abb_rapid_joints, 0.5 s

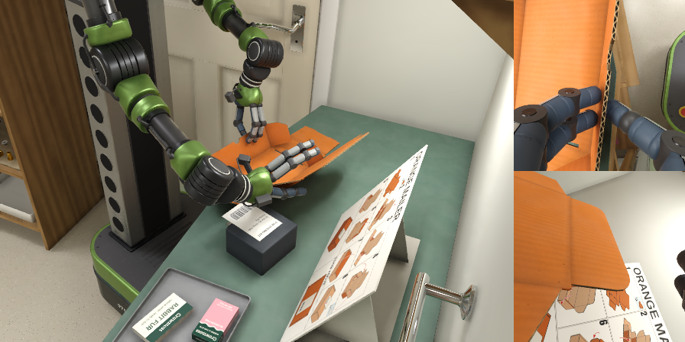R joints 9 16 61 55 -79 -82, 620 -79 186, 39 92 4, 18 -12 98, 126, tips 0 -75 146, 12 74 147, -12 74 147. L joints -19 -22 107 21 -97 10, 324 70 57, 38 -33 -87, -92 -3 -39, 2, tips 0 12 145, 12 -7 146, -12 -8 146. Torso joints 745. Base. Camera 1133 -834 908, -51 59 -62, 75 67 2
T_ROB_R: MoveAbsJ [8.8,16.5,61.0,54.6,-79.0,-82.2], vmax, fine, tool0;
T_ROB_R: g_MoveTo 126.1;
T_ROB_R: Set_thumb [0.0,-74.7,145.6];
T_ROB_R: Set_index [11.5,73.7,146.7];
T_ROB_R: Set_middle [-11.5,73.7,146.7];
T_ROB_L: MoveAbsJ [-18.6,-21.5,106.8,20.9,-97.1,10.1], vmax, fine, tool0;
T_ROB_L: g_MoveTo 1.8;
T_ROB_L: Set_thumb [0.0,11.8,145.0];
T_ROB_L: Set_index [11.5,-6.5,146.4];
T_ROB_L: Set_middle [-11.5,-7.7,145.8];
Set_torso [744.9];
Set_base [0.0,0.0,0.0];

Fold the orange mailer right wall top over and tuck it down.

T_ROB_R: MoveAbsJ [9.2,16.3,60.8,55.0,-78.5,-82.7], vmax, fine, tool0;
T_ROB_R: Set_index [11.5,73.6,146.8];
T_ROB_R: Set_middle [-11.5,73.6,146.8];
T_ROB_L: MoveAbsJ [-9.0,-23.6,110.6,24.9,-103.1,-3.0], vmax, fine, tool0;
T_ROB_L: g_MoveTo 19.8;
T_ROB_L: Set_thumb [0.0,19.2,144.9];
T_ROB_L: Set_index [11.5,-17.9,146.3];
T_ROB_L: Set_middle [-11.5,-17.0,145.8];
Set_base [0.1,0.1,0.0];
